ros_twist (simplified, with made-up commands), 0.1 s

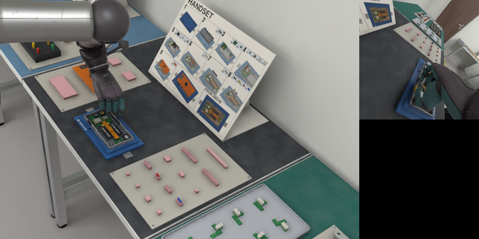R 491 44 37, 0 -1 -100, -1 -100 1, 12, tips 17 27 107, 17 66 109, 6 44 72, -10 40 64, -21 39 58. Base. Camera -64 -952 979, 48 59 -64, 81 -58 7

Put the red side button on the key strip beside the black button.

twist: {linear: {x: 0.003, y: -0.003, z: 0.034}, angular: {x: 0.00, y: 0.00, z: 0.00}}
gripper: {position: 0.011}
thumb: {thumb_x: 0.000, thumb_y: 0.000, thumb_z: 0.000}
index: {index_x: 0.000, index_y: 0.000, index_z: 0.000}
middle: {middle_x: 0.000, middle_y: 0.000, middle_z: 0.000}
ring: {ring_x: 0.000, ring_y: 0.000, ring_z: 0.000}
little: {little_x: -0.001, little_y: 0.000, little_z: 0.012}
cmd_vel: {linear: {x: 0.000, y: 0.000}, angular: {z: 0.00}}
